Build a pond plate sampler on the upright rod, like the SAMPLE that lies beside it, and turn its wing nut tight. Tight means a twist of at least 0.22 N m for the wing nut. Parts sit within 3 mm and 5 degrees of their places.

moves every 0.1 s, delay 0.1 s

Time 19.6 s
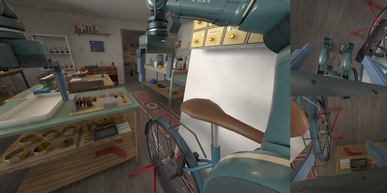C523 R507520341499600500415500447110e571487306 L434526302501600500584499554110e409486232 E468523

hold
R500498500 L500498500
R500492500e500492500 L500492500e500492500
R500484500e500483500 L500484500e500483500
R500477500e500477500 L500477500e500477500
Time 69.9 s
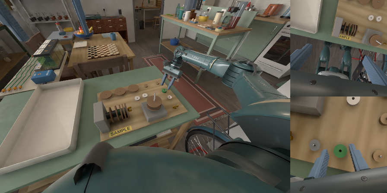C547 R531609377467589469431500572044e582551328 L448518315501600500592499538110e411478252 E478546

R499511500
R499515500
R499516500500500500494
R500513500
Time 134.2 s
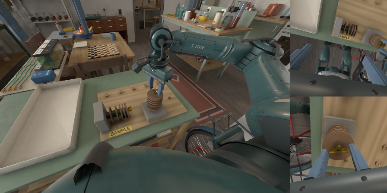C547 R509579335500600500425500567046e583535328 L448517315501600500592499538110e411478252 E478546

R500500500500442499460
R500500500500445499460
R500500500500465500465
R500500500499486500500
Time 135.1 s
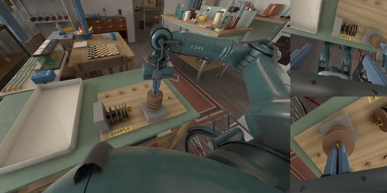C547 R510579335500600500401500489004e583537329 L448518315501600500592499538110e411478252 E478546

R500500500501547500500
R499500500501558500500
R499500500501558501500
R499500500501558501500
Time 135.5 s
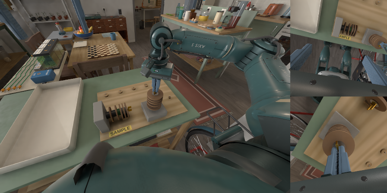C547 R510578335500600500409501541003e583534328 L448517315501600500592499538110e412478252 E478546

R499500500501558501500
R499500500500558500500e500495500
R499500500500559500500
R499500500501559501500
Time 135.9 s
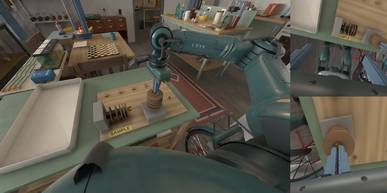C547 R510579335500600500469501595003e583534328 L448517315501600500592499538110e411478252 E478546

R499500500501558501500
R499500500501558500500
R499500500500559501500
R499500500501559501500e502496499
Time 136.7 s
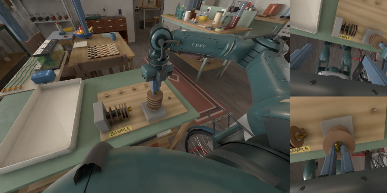C547 R509579335500600500586500551020e583533328 L448517315501600500592499538110e411478252 E478546

R501500500500442500500
R500500500500442500500e499500500
R500500500500442500500
R500500500500442500500
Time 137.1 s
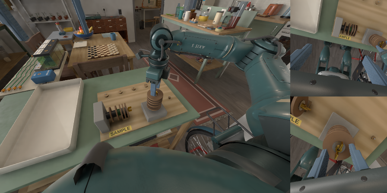C547 R509579335500600500531500595045e583534328 L448517315501600500592499538110e411478252 E478546

R501500500500441499500
R500500500500441499500
R500500500500442500500e499501500
R500500500499442500500
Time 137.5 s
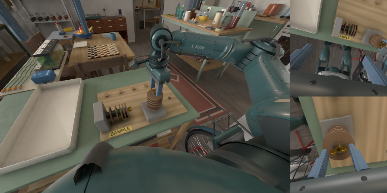C547 R509579335500600500441500581045e583535328 L448517315501600500592499538110e411478252 E478546

R500500500500442499460
R500500500500442499460
R500500500500449500460e499500500
R500500500500488500500
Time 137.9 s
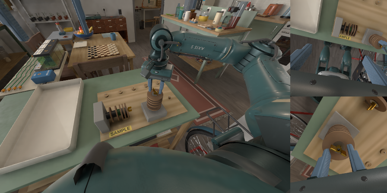C547 R510579335500600500402500521032e583536328 L448518315501600500592499538110e411478252 E478546

R500500500500531500500
R499501500500554500500
R500500501500558501500e501496499
R500500501500558501500
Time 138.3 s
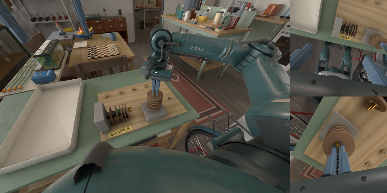C547 R510580335500600500413500550004e583536328 L448518315501600500592499538110e411478252 E478546

R500500501500559500500
R500500500500559500500
R500500500501558501500
R500500500501558501500e501497499
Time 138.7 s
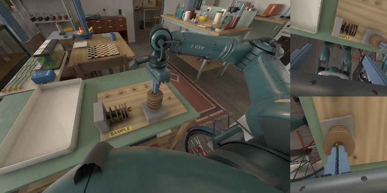C547 R510579335500600499469501595003e583535328 L448518315501600500592499538110e411478252 E478546

R500500500500558500500
R500500500500559501500
R500500500501559501500e502497499
R500500500501558500500
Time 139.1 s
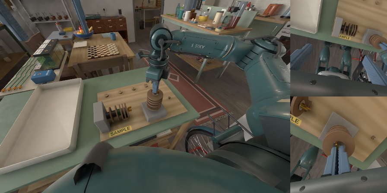C547 R510579335500600500550500587003e583534328 L448517315501600500592499538110e411478252 E478546

R500500500501550500540
R500500500500512501540
R500500500500470500537
R500500500500447500500e500501500
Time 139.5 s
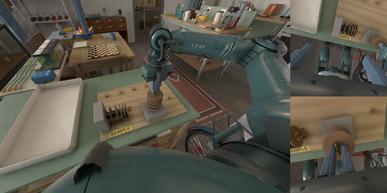C547 R510579335500600500589500545018e584533328 L448518315501600500592499538110e411478252 E478546

R499500500500442500500
R500500500500441500500
R500501500500441499500e501500500
R500501500500442499500
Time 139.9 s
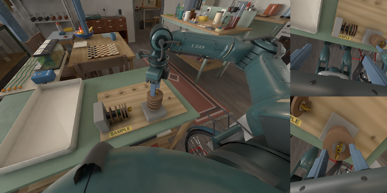C547 R509579335500600500531500595046e583534328 L448518315501600500592499538110e411478252 E478546

R500500500500442500500
R500499500499442500500
R500500500500442500500
R500500500500442500500
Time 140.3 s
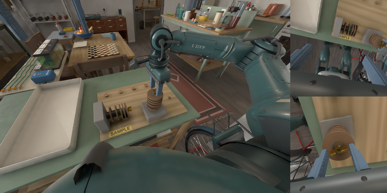C547 R510579335500600500450500587046e583535328 L448517315501600500592499538110e411478252 E478546

R500500500500441499460e501499500
R500500500500441499460
R500500500500446499460
R500500500500465500500
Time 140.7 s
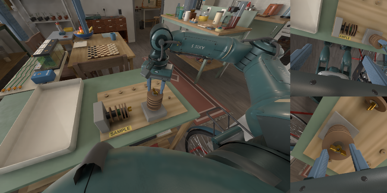C547 R509579335500600500402500520046e583535328 L448517315501600500592499538110e411478252 E478546

R500500500500486500500
R500500500500498500462
hold
hold
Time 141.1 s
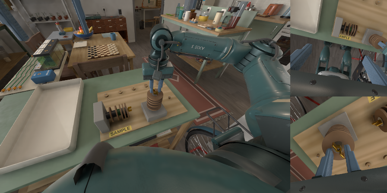C547 R509579335500600500401500489021e583536328 L448517315501600500592499538110e411478252 E478546

hold
hold
R500500500500523500500
R500500500500546500500
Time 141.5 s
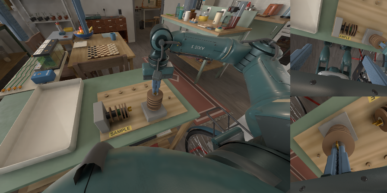C547 R510579335500600500401500490004e583536328 L448517315501600500592499538110e411478252 E478546

R500500500500557501500
R499500500500558501500e502495499
R499500500500558501500
R499500500500558500500
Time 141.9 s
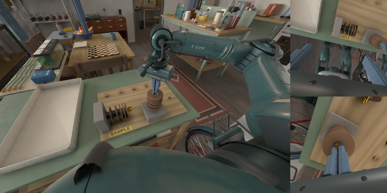C547 R510579335500600500426500567003e583534328 L448517315501600500592499538110e411478252 E478546

R499500500500558501500
R499500500501558501500
R499500500501558501500
R499500500500559501500
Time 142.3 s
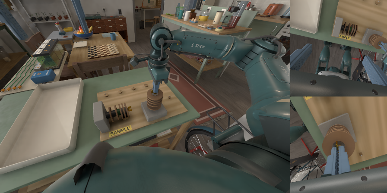C547 R510579335500600500489500599003e583534328 L448517315501600500592499538110e412478252 E478546

R499500500500559501500e502494499
R499500500501558501500
R499500500501558501500
R499500500501551501540
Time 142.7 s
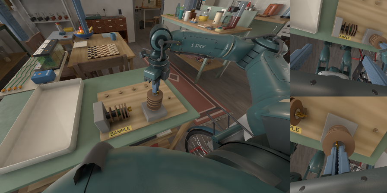C547 R510580335501600500574500568003e583533328 L448518315501600500592499538110e411478252 E478546

R499500500501512501540
R500500500500469500538
R501500500500446500500
R500500501500442500500
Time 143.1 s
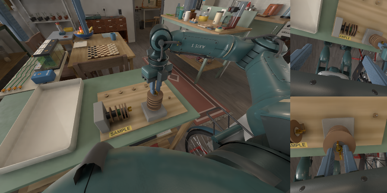C547 R509580335500600500580500560025e583533328 L448518315501600500592499538110e411478252 E478546

R500500500500442500500e499500500
R500500500500442499500
R500500500500442500500
R500500500500442500500
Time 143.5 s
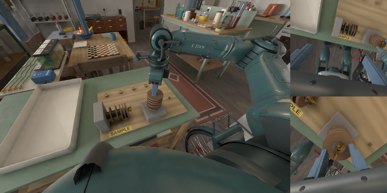C547 R509579335500600500499500600045e583534328 L448517315501600500592499538110e411478252 E478546

R500500500500442500500
R500500500500441499500e501499500
R500501500500441499500
R500500500499442499460
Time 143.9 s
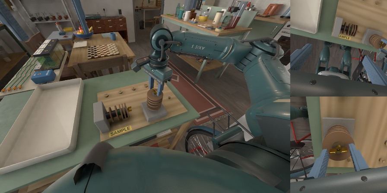C547 R510580335500600500425500566045e583535328 L448518315501600500592499538110e411478252 E478546

R500500500499442500460
R500500500500449500460
R500500500500488500465
R500500500500531500500
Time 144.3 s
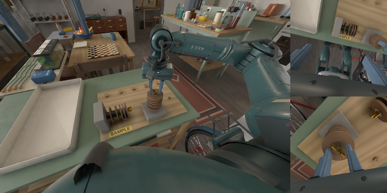C547 R509580335500600500400500503026e583536328 L448518315501600500592499538110e411478252 E478546

R500500500500554500500e499496500
R500500500500558500500
R500500500500558500500
R500500500501559500500
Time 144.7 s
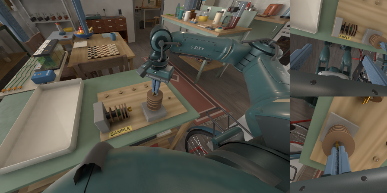C547 R510580335500600500425500566004e583536328 L448518315501600500592499538110e411478252 E478546

R500500500501559500500e502495499
R500500500501558501500
R499500500500558501500
R499500500500559501500
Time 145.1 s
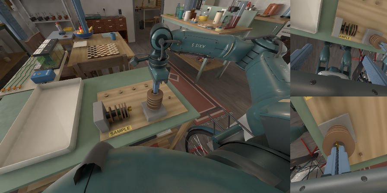C547 R510579335500600500499500600003e583533328 L448517315501600500592499538110e412477252 E478546

R499500500500559501500
R500500500501558501500
R500500500501558501500e501495499
R500500500501551501540
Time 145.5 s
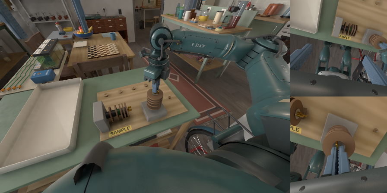C547 R510579335500600499566500575003e583533328 L448517315501600500592499538110e412477252 E478546

R499500500501512500540
R500500500500472500540
R500500500500462500500
R501500500500472500500
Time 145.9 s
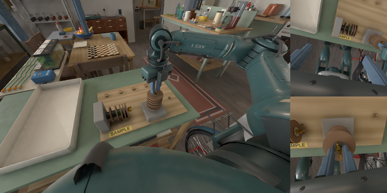C547 R509580335500600500581500559023e583533328 L448518315501600500592499538110e411478252 E478546

R500500500500479500500
R500500501500481500500
R500500501500481500500
R500500500500478500500
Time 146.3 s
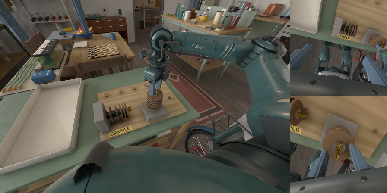C547 R510580335500600500552500585045e584534328 L448517315501600500592499538110e411478252 E478546

R500500500500465500500
R500500500500451500500e499500500
R500500500500444499500
R500500500500442499500
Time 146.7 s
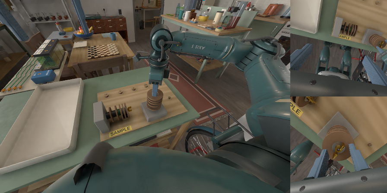C547 R510580335500600500509500600045e584535328 L448517315501600500592499538110e411478252 E478546

R500500500500442500500
R500500500499442500500e499500500
R500500500500442499500
R500500500500441499460
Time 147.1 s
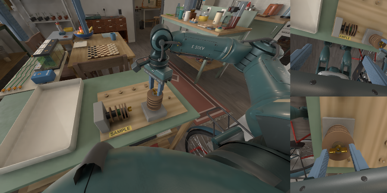C547 R510580335500600500425500566045e583535328 L448517315501600500592499538110e411478252 E478546

R500500499500441500460
R500500500499446500460
R500500500500465500464
hold
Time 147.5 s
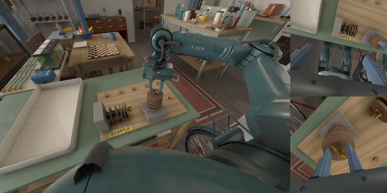C547 R510579335500600500400500501027e583536328 L448517315501600500592499538110e411478252 E478546

hold
hold
hold
hold
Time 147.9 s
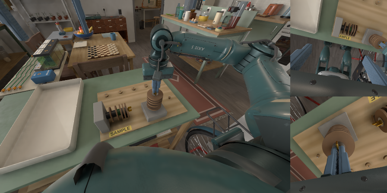C547 R510580335500600500401500489004e583537328 L448517315501600500592499538110e411478252 E478546

R500500500500523500500e499497500
R500500500500546500500
R500500500500557500500
R500500500500558501500e501496499
